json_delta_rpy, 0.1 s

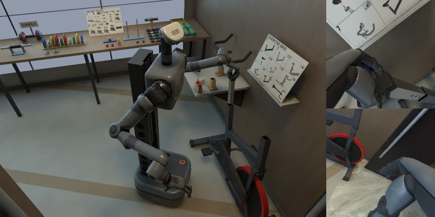R 266 -501 894, 0 0 -100, 96 29 0, 96, tips 17 -13 122, 29 106 123, 6 107 125, -18 107 121. L 424 476 996, 0 -7 -100, -86 -51 3, 29, tips 17 -26 123, 26 -71 125, 6 -72 124, -15 -72 121. Base. Camera 419 -1100 2011, -25 70 -66, 95 32 -3

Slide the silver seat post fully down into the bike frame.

{"left": {"position": {"x": -1.5, "y": -1.4, "z": -2.4}, "grip": 0.15}}
